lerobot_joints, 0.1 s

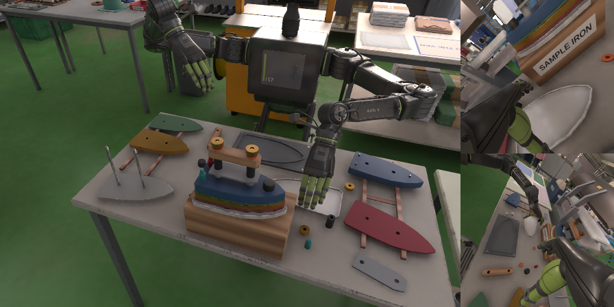R joints 110 53 -72 91 120 -89 -16, 439 -202 260, -5 2 -100, 41 91 0, 96, tips 15 -12 123, 21 106 124, 4 106 125, -13 107 122, -28 104 102. L joints 91 48 -88 104 60 -70 57, 557 190 38, 3 0 -100, -100 6 -3, 96, tips 15 24 116, 21 -120 114, 4 -122 115, -13 -122 113, -29 -117 92. Torso joints 235. Base. Camera 1199 180 667, -72 -26 -64, -34 94 0
{"right_j1.pos": 110.3, "right_j2.pos": 53.1, "right_j3.pos": -72.2, "right_j4.pos": 90.9, "right_j5.pos": 119.9, "right_j6.pos": -89.1, "right_j7.pos": -16.3, "right_grip.pos": 100, "right_thumb_x.pos": 15.0, "right_thumb_y.pos": -12.0, "right_thumb_z.pos": 123.1, "right_index_x.pos": 21.1, "right_index_y.pos": 105.7, "right_index_z.pos": 124.2, "right_middle_x.pos": 4.0, "right_middle_y.pos": 106.4, "right_middle_z.pos": 125.3, "right_ring_x.pos": -12.5, "right_ring_y.pos": 106.7, "right_ring_z.pos": 121.6, "right_little_x.pos": -28.1, "right_little_y.pos": 104.4, "right_little_z.pos": 102.2, "left_j1.pos": 90.9, "left_j2.pos": 48.2, "left_j3.pos": -87.9, "left_j4.pos": 103.9, "left_j5.pos": 59.5, "left_j6.pos": -69.9, "left_j7.pos": 57.4, "left_grip.pos": 100, "left_thumb_x.pos": 14.8, "left_thumb_y.pos": 24.5, "left_thumb_z.pos": 115.9, "left_index_x.pos": 20.9, "left_index_y.pos": -120.3, "left_index_z.pos": 114.2, "left_middle_x.pos": 4.2, "left_middle_y.pos": -121.6, "left_middle_z.pos": 115.0, "left_ring_x.pos": -12.5, "left_ring_y.pos": -121.9, "left_ring_z.pos": 112.6, "left_little_x.pos": -28.5, "left_little_y.pos": -117.1, "left_little_z.pos": 92.3, "t1.pos": 235.5, "forward.pos": 0.0, "left.pos": 0.0, "turn_left.pos": 0.0}

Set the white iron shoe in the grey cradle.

{"right_j1.pos": 110.3, "right_j2.pos": 53.1, "right_j3.pos": -72.2, "right_j4.pos": 90.9, "right_j5.pos": 120.0, "right_j6.pos": -89.1, "right_j7.pos": -16.3, "right_grip.pos": 100, "right_thumb_x.pos": 14.9, "right_thumb_y.pos": -12.0, "right_thumb_z.pos": 123.1, "right_index_x.pos": 21.1, "right_index_y.pos": 105.6, "right_index_z.pos": 124.3, "right_middle_x.pos": 3.9, "right_middle_y.pos": 106.3, "right_middle_z.pos": 125.3, "right_ring_x.pos": -12.6, "right_ring_y.pos": 106.7, "right_ring_z.pos": 121.6, "right_little_x.pos": -28.2, "right_little_y.pos": 104.3, "right_little_z.pos": 102.2, "left_j1.pos": 88.9, "left_j2.pos": 48.1, "left_j3.pos": -88.5, "left_j4.pos": 104.1, "left_j5.pos": 57.0, "left_j6.pos": -68.7, "left_j7.pos": 59.1, "left_grip.pos": 100, "left_thumb_x.pos": 15.3, "left_thumb_y.pos": 10.5, "left_thumb_z.pos": 121.5, "left_index_x.pos": 20.9, "left_index_y.pos": -113.2, "left_index_z.pos": 117.5, "left_middle_x.pos": 4.2, "left_middle_y.pos": -117.7, "left_middle_z.pos": 116.4, "left_ring_x.pos": -12.6, "left_ring_y.pos": -121.5, "left_ring_z.pos": 112.9, "left_little_x.pos": -28.8, "left_little_y.pos": -118.0, "left_little_z.pos": 92.1, "t1.pos": 235.5, "forward.pos": 0.0, "left.pos": -0.3, "turn_left.pos": 0.0}
